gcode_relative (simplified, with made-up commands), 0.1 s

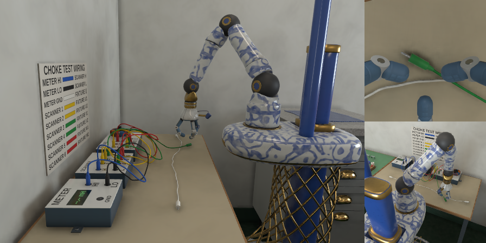R 359 -174 847, 1 0 -100, 69 72 1, 38, tips 0 -27 132, 24 13 133, -24 13 132. Base. Camera 443 1138 1210, -4 -98 -21, -100 3 3

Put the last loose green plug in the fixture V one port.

G91 G1 X0.3 Y0.2 Z-0.5 A0.0 B0.0 C0.0 S38.8
